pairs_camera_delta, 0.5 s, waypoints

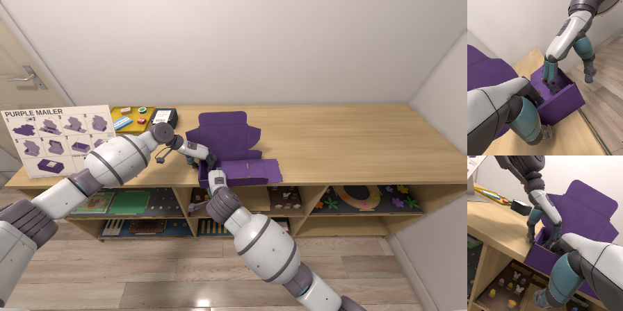R -82 142 813, -12 43 89, -4 -90 43, 72, tips 22 12 153, 30 104 154, 6 104 154. L -140 54 876, 11 60 80, -99 12 5, 27, tips 21 -34 153, 31 -81 155, 6 -82 155. Base. Head 0 48. Camera 712, 0 -67 -74

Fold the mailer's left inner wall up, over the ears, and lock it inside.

R: position x=+1 y=+12 z=+15 rotation rx=-3.5 ry=-0.5 rz=+0.2 grip=+2 thumb thumb_x=+0 thumb_y=+0 thumb_z=+0 index index_x=+0 index_y=+0 index_z=+1 middle middle_x=+0 middle_y=+3 middle_z=+4 | L: position x=+2 y=+0 z=+4 rotation rx=-0.2 ry=+0.0 rz=+0.1 grip=-5 thumb thumb_x=+0 thumb_y=-3 thumb_z=+0 index index_x=-1 index_y=+2 index_z=+0 middle middle_x=+0 middle_y=+4 middle_z=+0 | base forward=+0 left=+0 turn_left=+0.0
